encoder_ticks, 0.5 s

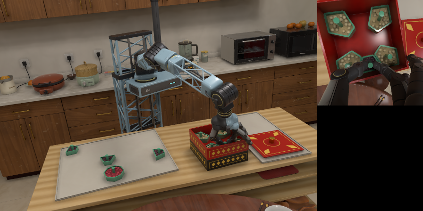R joints 23 68 38 48 -23 84 -56, 907 -78 117, -19 22 -96, 52 85 9, 11, tips 0 -18 175, 30 107 170, 0 16 178, -30 107 170. Torso joints 483. Base. Camera 1674 -870 782, -79 47 -39, 54 84 -9
2306,2819,2481,2591,1789,3000,1408,11,0,-18,175,30,107,170,0,16,178,-30,107,170,483,0,0,2048

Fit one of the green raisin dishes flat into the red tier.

2329,2775,2484,2634,1794,2997,1402,18,0,-23,176,30,113,166,0,21,178,-30,113,166,483,0,0,2048
